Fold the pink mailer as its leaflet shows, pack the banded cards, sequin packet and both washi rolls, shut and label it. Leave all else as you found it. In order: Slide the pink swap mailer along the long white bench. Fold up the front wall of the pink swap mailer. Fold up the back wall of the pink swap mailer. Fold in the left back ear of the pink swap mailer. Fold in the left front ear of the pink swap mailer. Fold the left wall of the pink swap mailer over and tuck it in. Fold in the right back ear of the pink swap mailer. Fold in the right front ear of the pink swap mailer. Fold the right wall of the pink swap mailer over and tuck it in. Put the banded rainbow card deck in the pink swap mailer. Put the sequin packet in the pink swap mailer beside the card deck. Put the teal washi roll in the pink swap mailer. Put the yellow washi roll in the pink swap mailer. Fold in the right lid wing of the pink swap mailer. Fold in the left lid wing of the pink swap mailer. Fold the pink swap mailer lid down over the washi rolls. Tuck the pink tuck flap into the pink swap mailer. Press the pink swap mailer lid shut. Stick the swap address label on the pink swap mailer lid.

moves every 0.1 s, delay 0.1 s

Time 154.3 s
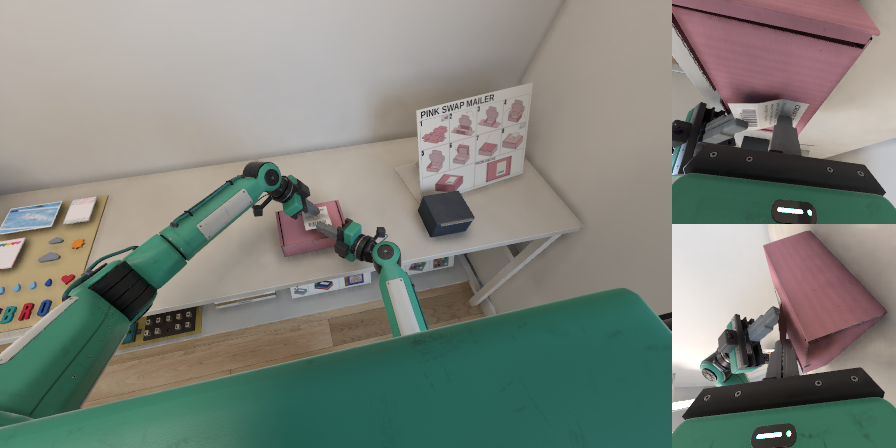C555 R488670371420516557505598480010e549656248 L485672385556582514476500597000e406620298 E488555

R500499500
L501504499
R500497500
R501496498
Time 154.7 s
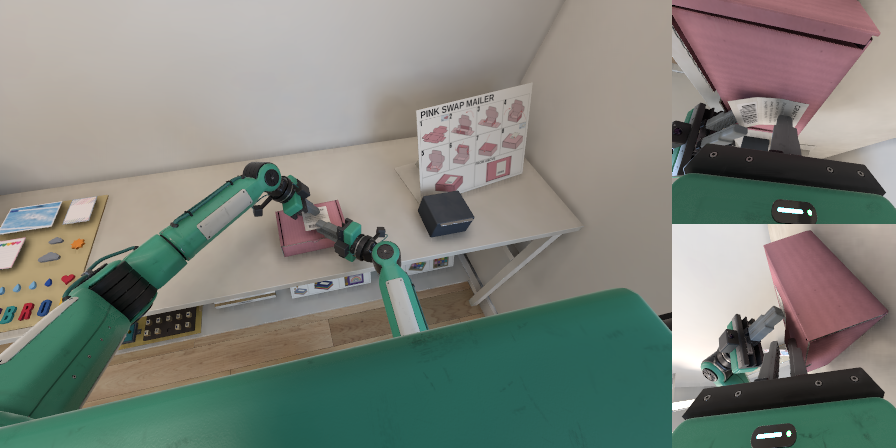C555 R488669371420516557505598480014e549656248 L485672385556582514476500597000e406620298 E488555

R503496488
R507497478
R511493476
R515488478
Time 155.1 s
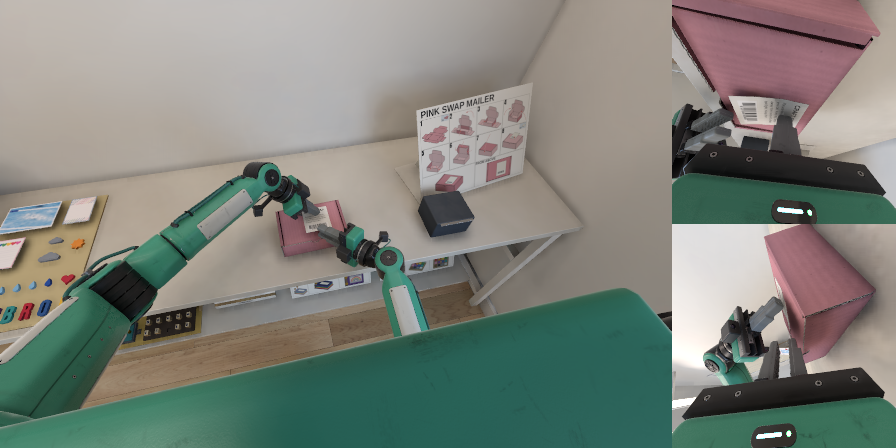C555 R491667364420516557505598480014e551656241 L485672385556582514476500597000e406620298 E488555

R524479478
R533471476e517496477 L501502498
R537466475e520496477 L501496498
R535468477e520496480 L501489496
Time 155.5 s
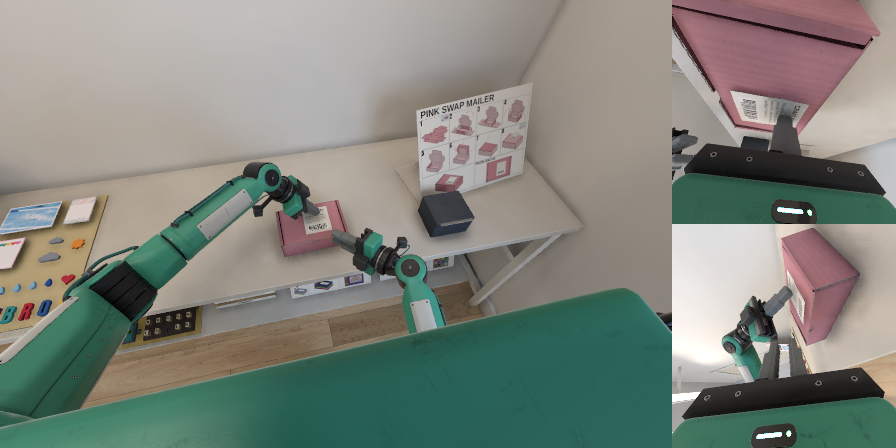C555 R503656354420516557505598480014e558654230 L485672384556582514476500597000e406620298 E488555

R522479485 L502488491
L503493484
L503500483
L503504486
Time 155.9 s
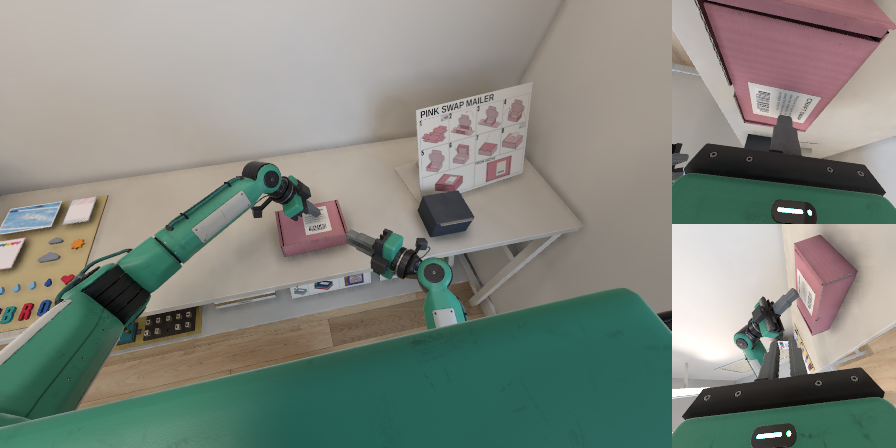C555 R509651350420516557505598480014e562654227 L486669379555582514476500597000e402621296 E488555

L503508491
R501499499 L501511496
L500508498
hold
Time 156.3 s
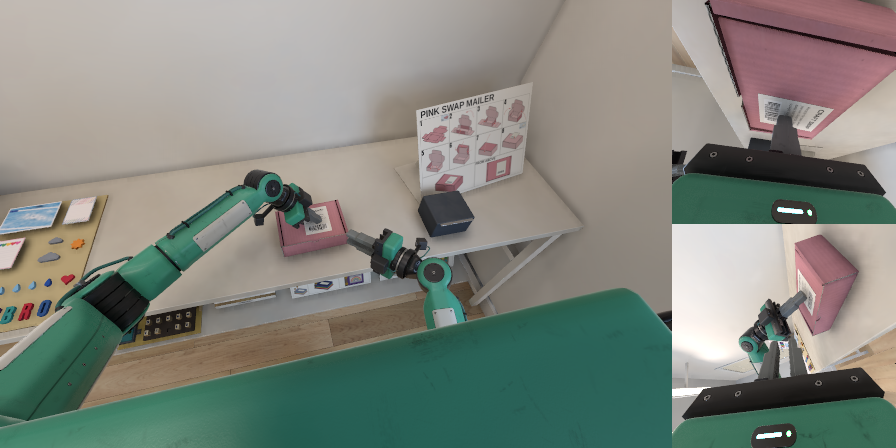C555 R509651350420516557505598480014e562654227 L487673377556582514476500597000e403622294 E488555

L500496498
L501489496e496495502
L503488491e493496499
L503493484
